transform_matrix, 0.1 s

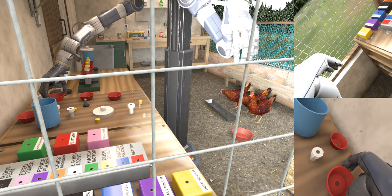R 693 -69 912, 1 0 -100, 100 6 1, 60, tips 15 9 125, 24 84 126, 6 83 125, -10 40 61, -21 39 55. L 322 553 1109, 0 0 -100, -77 -64 0, 96, tips 15 12 123, 21 -106 124, 4 -106 125, -13 -107 122, -28 -104 102. Base. Camera 953 811 1221, -64 -67 -38, -72 69 -2
right matrix: -0.060 0.998 0.006 0.693 0.998 0.060 -0.004 -0.069 -0.004 0.005 -1.000 0.912; gripper: 0.060; thumb: 0.015 0.009 0.125; index: 0.024 0.084 0.126; middle: 0.006 0.083 0.125; ring: -0.010 0.040 0.061; little: -0.021 0.039 0.055
left matrix: 0.641 -0.767 -0.003 0.322 -0.767 -0.641 -0.001 0.553 -0.001 0.003 -1.000 1.109; gripper: 0.096; thumb: 0.015 0.012 0.123; index: 0.021 -0.106 0.124; middle: 0.004 -0.106 0.125; ring: -0.013 -0.107 0.122; little: -0.028 -0.104 0.102
base: 0.000 0.000 0.000

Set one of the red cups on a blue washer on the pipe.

right matrix: -0.041 0.999 0.001 0.672 0.999 0.041 -0.002 -0.111 -0.002 0.001 -1.000 0.942; gripper: 0.044; thumb: 0.015 0.018 0.125; index: 0.024 0.079 0.125; middle: 0.006 0.078 0.125; ring: -0.010 0.040 0.058; little: -0.021 0.039 0.053
left matrix: 0.641 -0.767 -0.003 0.322 -0.767 -0.641 0.000 0.552 -0.002 0.002 -1.000 1.110
